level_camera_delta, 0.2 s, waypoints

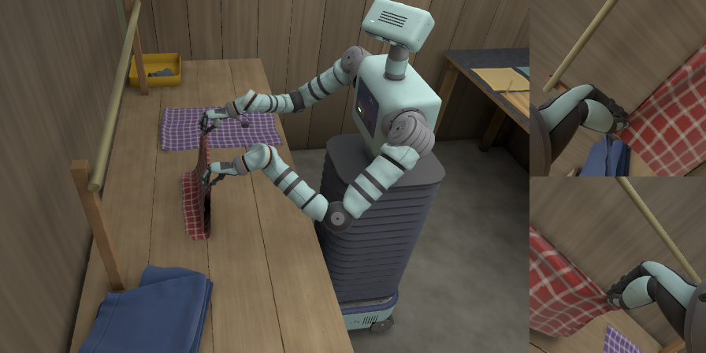R -191 881 1259, -49 87 -8, -86 -49 -12, 0, tips 12 31 105, 18 39 104, 3 39 105. L -148 885 974, -48 88 -7, 87 48 13, 0, tips 13 -31 105, 18 -43 106, 4 -42 105. Base. Camera 1893, 2 66 75, 100 -4 0

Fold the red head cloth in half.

R513514502500500503500t507540476i495476484m502487492 L515514502499500504500t506461476i495527484m500513492
